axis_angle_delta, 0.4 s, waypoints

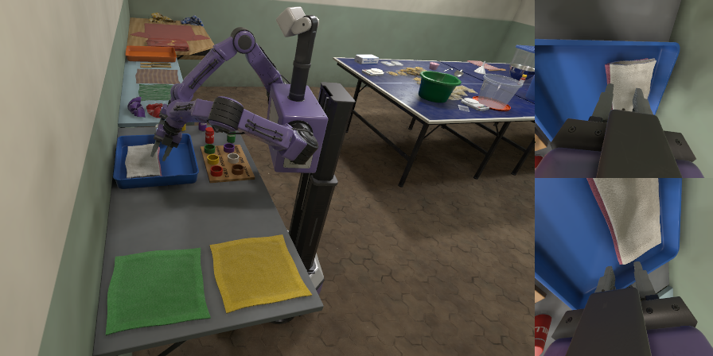R 591 -174 891, 42 2 -91, 91 4 42, 37. L 582 25 891, 42 2 -91, 91 4 42, 37. Base. Camera 368 1225 1632, -16 -81 -57, -99 12 11

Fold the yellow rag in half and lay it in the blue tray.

right position: -2.7 4.0 1.3; rotation: 0.05 0.69 -0.72 18.4; gripper: 4.0
left position: 1.9 3.5 1.3; rotation: 0.04 0.67 -0.74 18.6; gripper: 4.2
base: 0.0 0.0 0.0
